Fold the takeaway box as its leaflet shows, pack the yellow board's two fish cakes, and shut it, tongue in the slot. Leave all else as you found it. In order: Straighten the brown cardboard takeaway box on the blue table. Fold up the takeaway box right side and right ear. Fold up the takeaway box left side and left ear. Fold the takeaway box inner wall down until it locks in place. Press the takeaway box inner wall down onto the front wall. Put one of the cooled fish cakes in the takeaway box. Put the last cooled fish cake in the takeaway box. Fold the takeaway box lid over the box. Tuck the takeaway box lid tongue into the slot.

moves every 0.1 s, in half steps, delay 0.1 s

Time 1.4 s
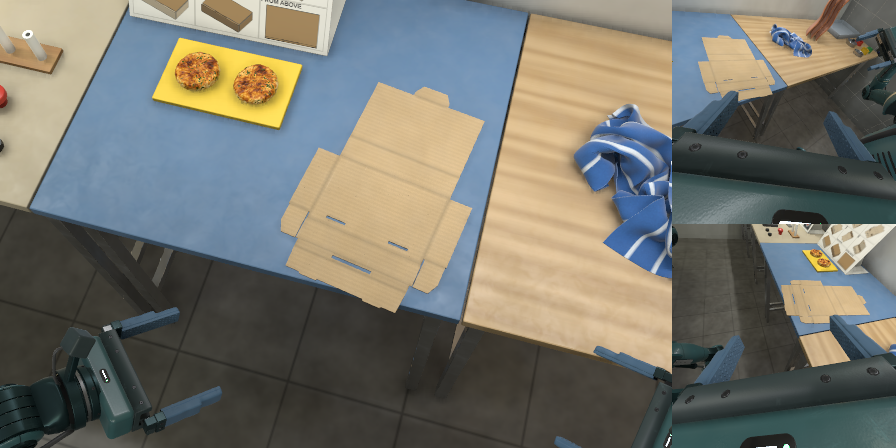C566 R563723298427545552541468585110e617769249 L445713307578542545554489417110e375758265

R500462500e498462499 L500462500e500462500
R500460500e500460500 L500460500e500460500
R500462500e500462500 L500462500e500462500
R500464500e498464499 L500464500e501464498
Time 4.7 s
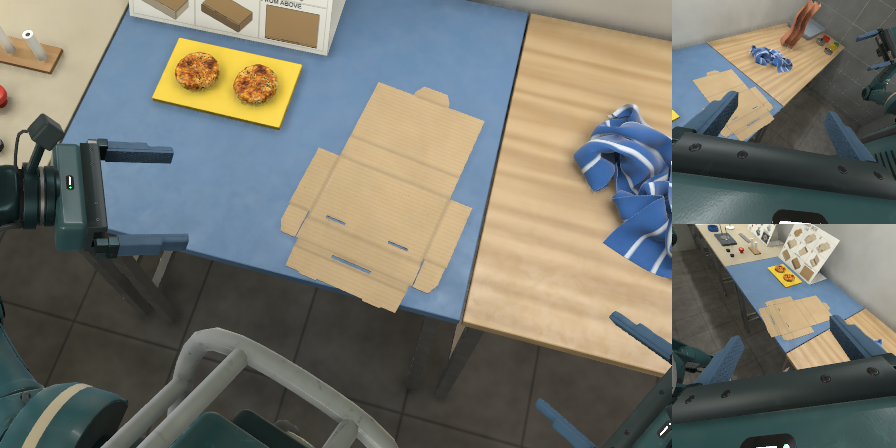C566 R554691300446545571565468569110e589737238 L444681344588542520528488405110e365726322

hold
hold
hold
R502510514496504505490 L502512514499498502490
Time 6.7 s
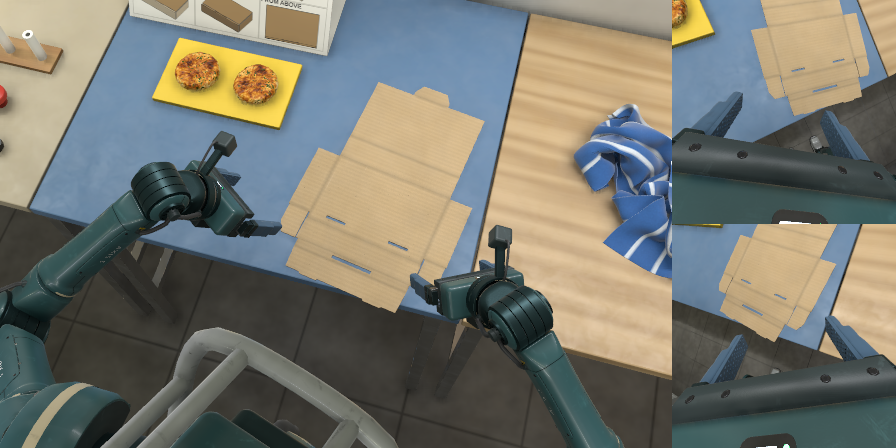C566 R521760350478582553597512522100e573750268 L454757375539586532564500424100e375740321

R404542513506508483500 L500506500
R426526506507506486500
R453514501506502492500
R478506500504500497500
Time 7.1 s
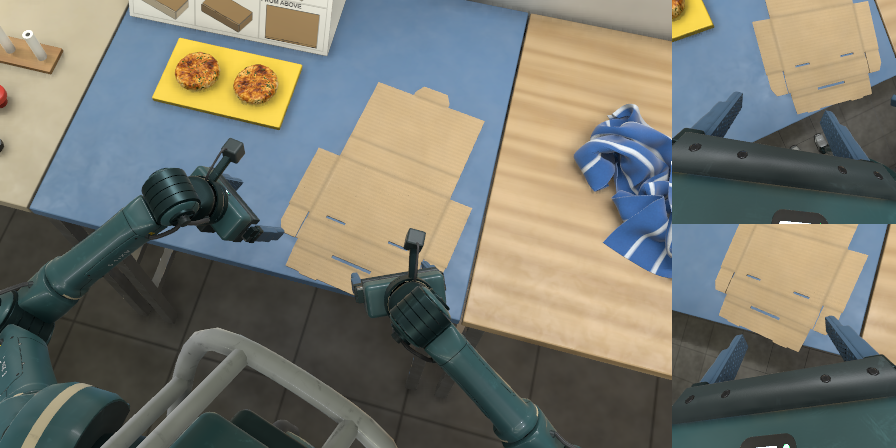C566 R504767352489581558598500517100e561755275 L454758375538586532564500424100e375740320

hold
hold
hold
R498508513
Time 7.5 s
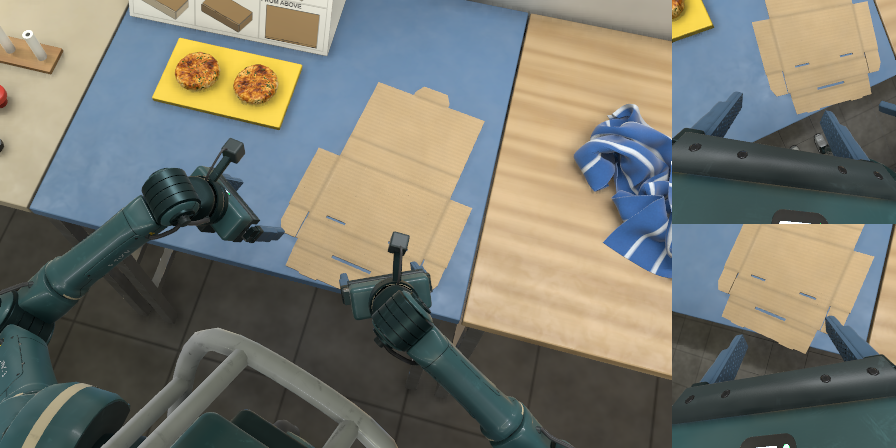C566 R504767352490581558598500517100e560755275 L454757375538586532564500424100e375740320

R496516527
R491530547504498500500
R487544563506498501500
R489556568506498501500
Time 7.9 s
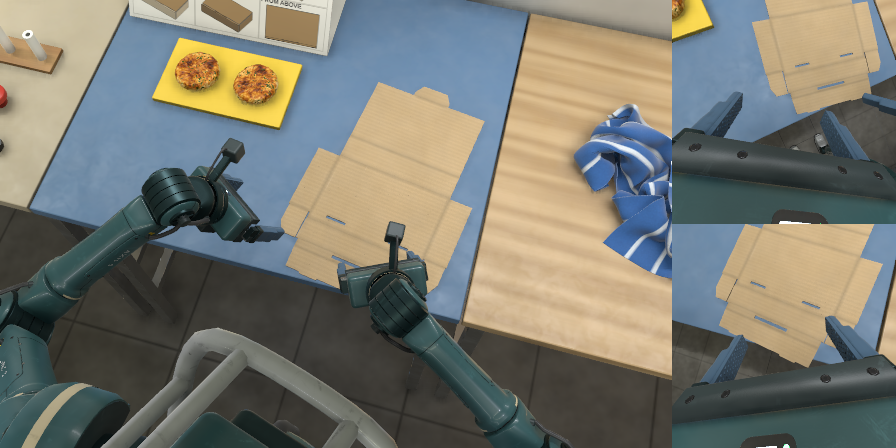C566 R502774361489580559598500518100e557755278 L454757375538586532564500424100e375740320

R490564566506498501500
R495574555506498501500
R500576540506498501500
R501556521e495502497
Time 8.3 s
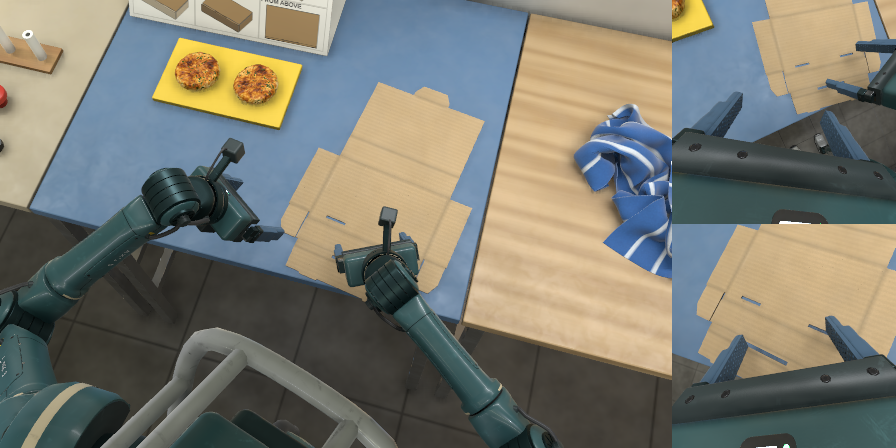C566 R501789373488577562598500520100e552757280 L454757375538586532564500424100e375740320

R501534507502500501500e504498500
R502522501e506498501
R504528497e505500498
R503528488496496498500e510500494
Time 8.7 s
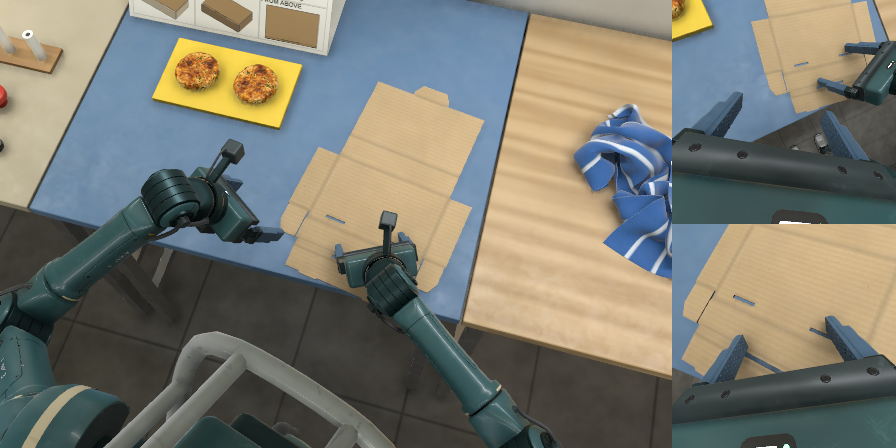C566 R501792374487575565598500520100e553756280 L454757374538586533564500424100e375740320

R502528477494492499500
R504530460494484499500
R506530447493480496500
R507530450491484496500
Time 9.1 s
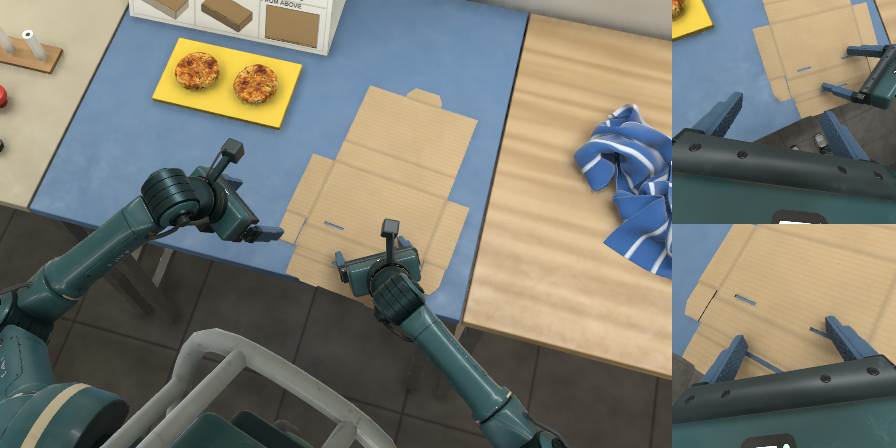C566 R501792369480574564596500529100e559755276 L454757375538586533564500424100e375740320

R506526461490488497500
R506510474
R507490481491496496460 L502500501
R523458480489498495460 L512502503
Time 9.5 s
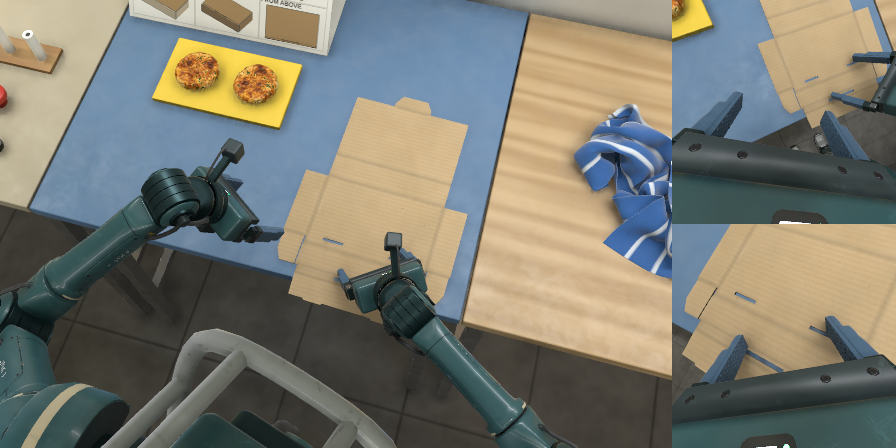C566 R502790364478577560594500535095e563754274 L454758375538586532564500424100e375740320

R540430473487500496460 L526504506500504500500
R552432458487502496460 L550510511500508500500
R559444449488502497460 L570516516500512500500
R564452442488500497460 L581518517500514500500
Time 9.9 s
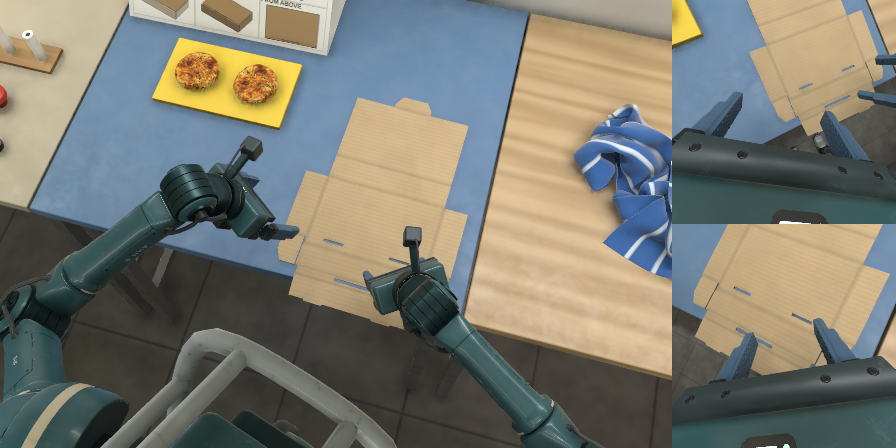C566 R512777356481582554594500534063e573748272 L464760377540587530560500420100e384742325

R563460440489500495460 L583518516500514500500
R562466437491500496460 L583516516500514500500
R559474440492500498460 L574514516502512501500
R545482453494502499464 L556512512503508499500
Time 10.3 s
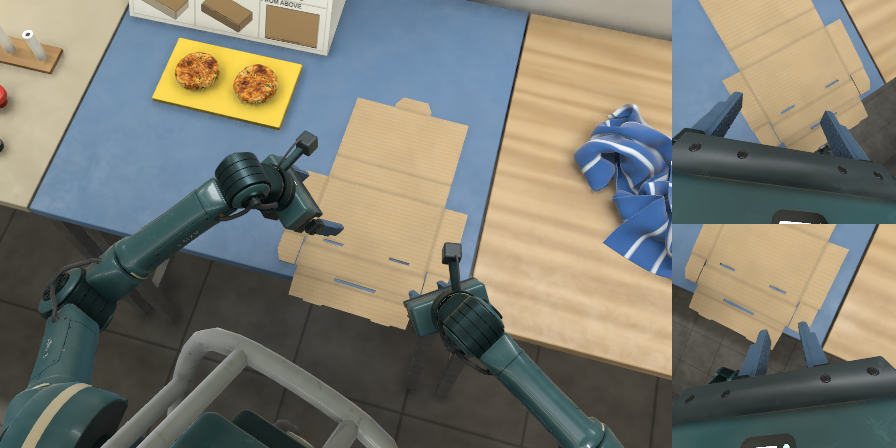C566 R527768341483586548594500534023e585740262 L484764381543587525551500414100e399742331

R527490468 L532508507501504498500
R512496486498500499500 L513504504
L504502502500502500500
hold
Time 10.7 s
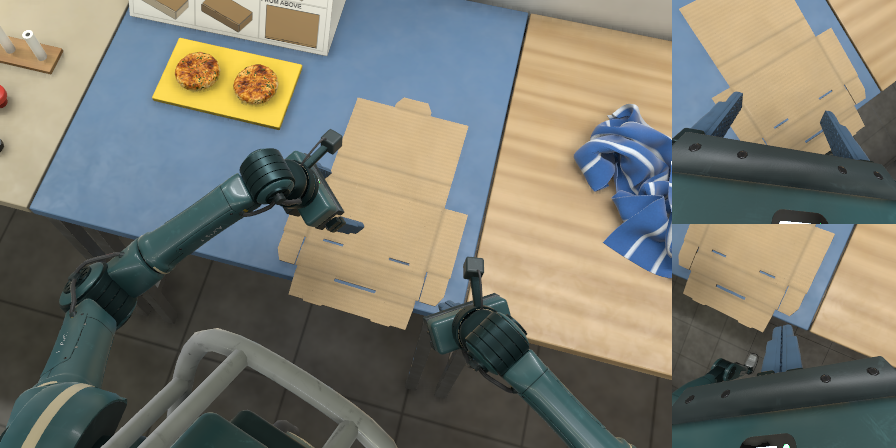C566 R529768338483587547594500533000e588737258 L487765382544587525549500413100e403742332

hold
L507508508500502500500
L517518520500504500500
L534532535499508502500
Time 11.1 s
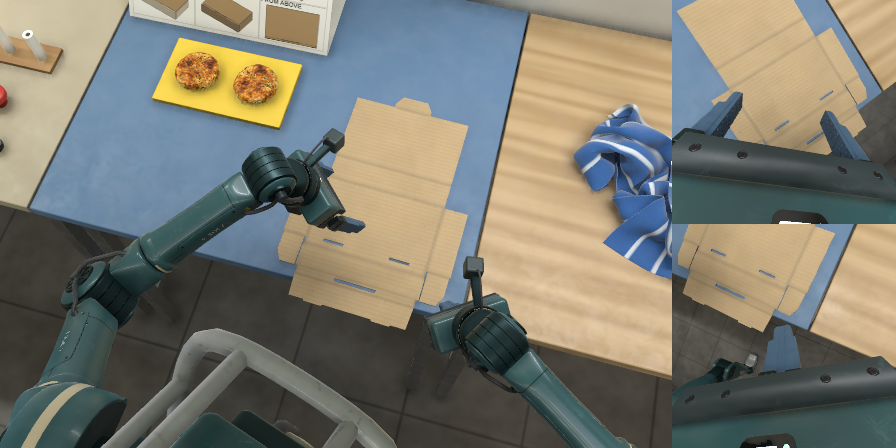C566 R529768338483587547594500533000e588737258 L489767384544587524548500412100e405741332

L546544547499514502500
L550558547499518502500
L550568543501518503500
L545576531501516503500
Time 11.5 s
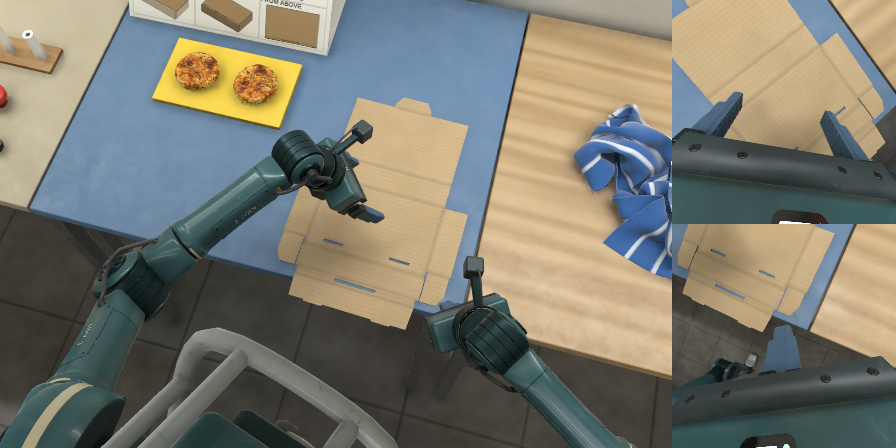C566 R529768338483587547594500533000e588737258 L499779394545588517536500407100e419738335

R501500498500498500500 L538580518501512503500
R501502498500494500500 L522560509501506503500
R503504499502490501500 L508534502500502500500
R505510498502480501500 L499520502
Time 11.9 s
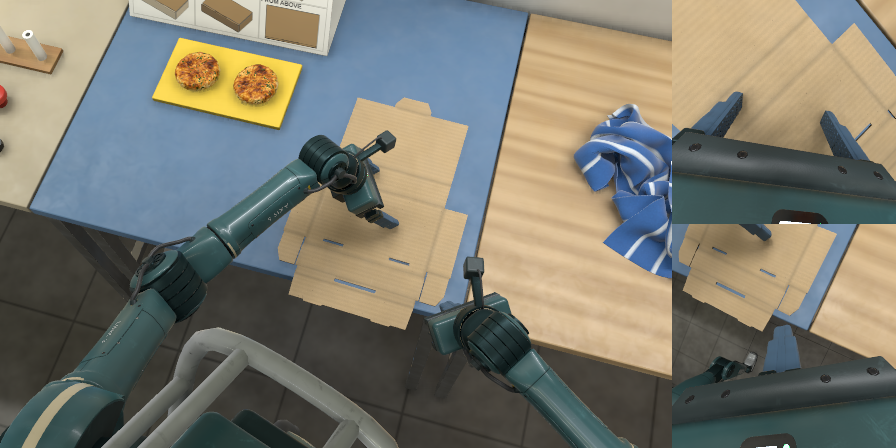C566 R530768338481586547593500537000e588736257 L504792397545588514531500405100e429737334

R506514496503472504500 L498518499
R507516495503468504500 L496516489e495518488
R509516495503466504500 L492516476
R508516497503464504500 L487518458499498502500
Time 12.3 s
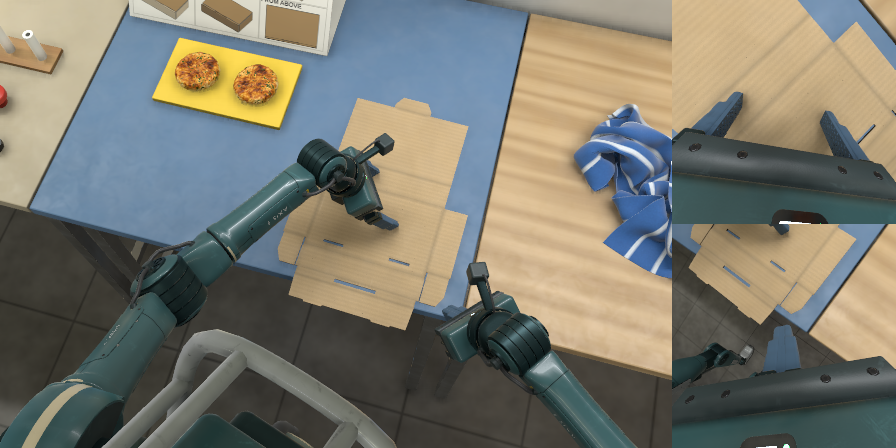C566 R532772337467585541579501561000e591733253 L504792394546588515531500405100e427739333

R509514495504464502500 L482518446
R507514495504466502500 L480518441
R509516495503466504500 L480518441498498504500
R509516495503466504500 L482518442
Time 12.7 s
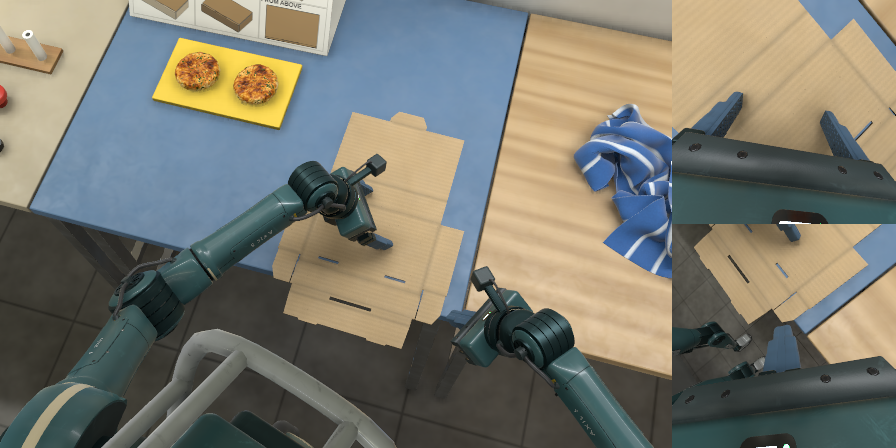C566 R533775336456583534563501578000e593731251 L501792384546587516533500406100e417746329

R509514495504468502500 L480518441
R506510496502476501500 L480518441498500504500
R502506496502484501500 L481518444498498504500
R501504498 L484518452
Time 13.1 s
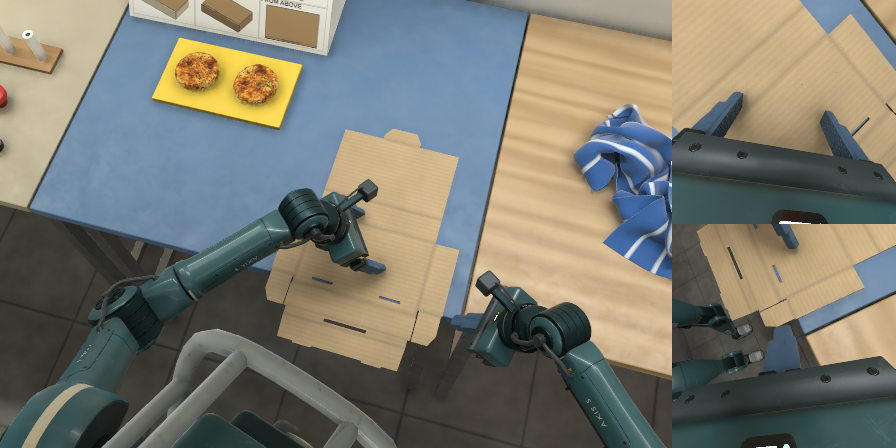C566 R534777335450582527547500588000e593731252 L498792373546587517534500406100e410750325

L487518463
L492518476
hold
hold
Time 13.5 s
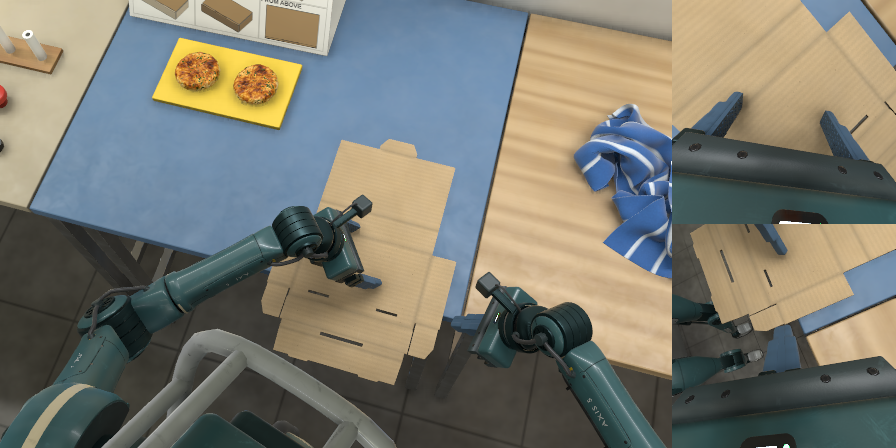C566 R534777335449582527546500589000e593731252 L496792369546587517535500406100e407752323

R505510498499498502500 L495518488498500504500
R510522498501496503500 L493518483
R513542497504492506500 L492518480
R510558498505486509500 L493518483497498505500
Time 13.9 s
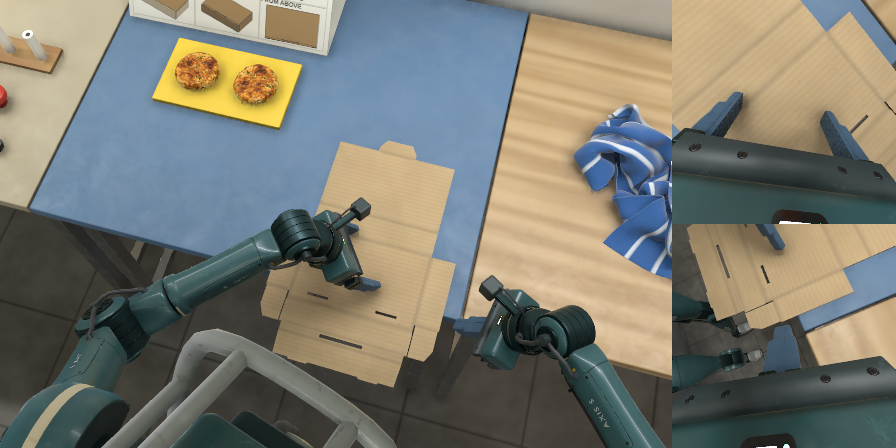C566 R536784334445580525542500591000e592732250 L496792367546587517535500406100e406752322

R496568503503486508500 L495520487
R482570509503488508500 L495520491
R470556512
R465538512
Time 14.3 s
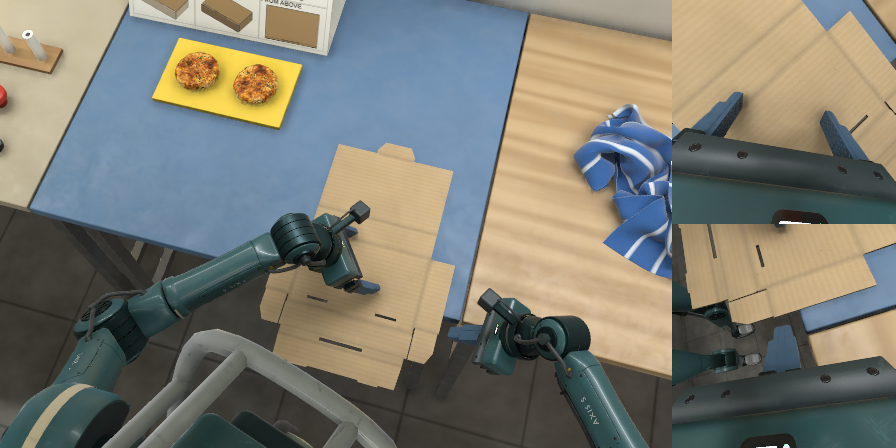C566 R532797336440577522535500594000e587740253 L496793367545587518536500407100e406753322

R473504509
R481474506
R481462506
R471458510
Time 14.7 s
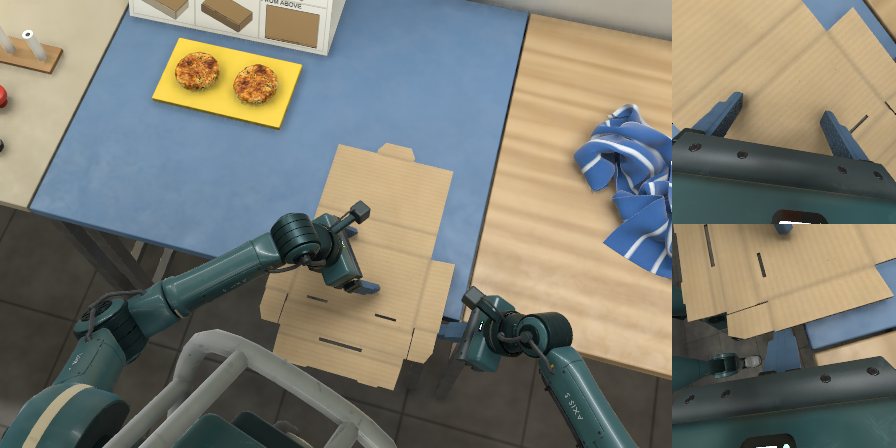C566 R529794337441577522535500594000e586740255 L495793367545588518536500407100e405753322

R463460513
R458470513
R455480514
R453490515
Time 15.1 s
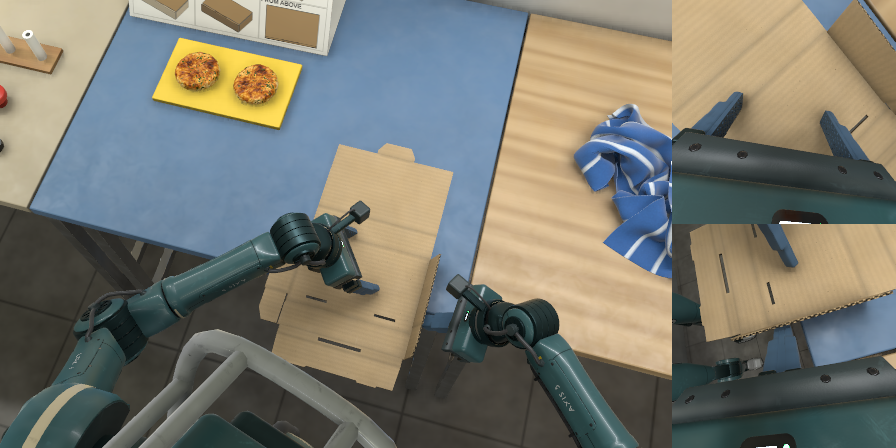C566 R520788339441578522535500594000e585740259 L495793367545588517535500406100e405752322

R454504513
R459512511
R470514507
R479512507
